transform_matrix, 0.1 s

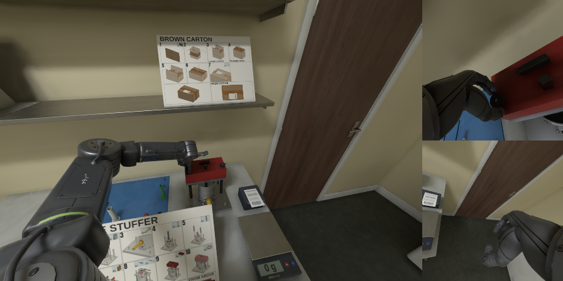R 494 -270 508, 0 0 -100, 100 0 0, 17, tips 14 19 90, 14 60 91, 5 37 63, -9 34 55, -18 33 50. L 571 440 259, 0 -1 -100, -53 -85 1, 36, tips 13 -16 104, 20 -63 105, 5 -64 105, -8 -33 55, -18 -33 50. Base. Head 30 31. Camera 132 45 785, 74 43 -52, 50 -87 0
right matrix: -0.002 1.000 -0.001 0.494 1.000 0.002 0.000 -0.270 0.000 -0.001 -1.000 0.508; gripper: 0.017; thumb: 0.014 0.019 0.090; index: 0.014 0.060 0.091; middle: 0.005 0.037 0.063; ring: -0.009 0.034 0.055; little: -0.018 0.033 0.050
left matrix: 0.850 -0.527 0.000 0.571 -0.527 -0.850 -0.014 0.440 0.008 0.012 -1.000 0.259; gripper: 0.036; thumb: 0.013 -0.016 0.104; index: 0.020 -0.063 0.105; middle: 0.005 -0.064 0.105; ring: -0.008 -0.033 0.055; little: -0.018 -0.033 0.050
base: 0.000 0.000 0.000
head: 0.522 0.548

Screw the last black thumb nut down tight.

right matrix: -0.003 1.000 -0.001 0.494 1.000 0.003 0.000 -0.270 0.000 -0.001 -1.000 0.508; gripper: 0.016; ring: -0.009 0.034 0.056; little: -0.018 0.033 0.051
left matrix: 0.889 -0.457 -0.006 0.570 -0.457 -0.889 0.000 0.440 -0.005 0.003 -1.000 0.258; gripper: 0.037; thumb: 0.013 -0.014 0.105; index: 0.020 -0.064 0.106; little: -0.018 -0.033 0.051
head: 0.520 0.549
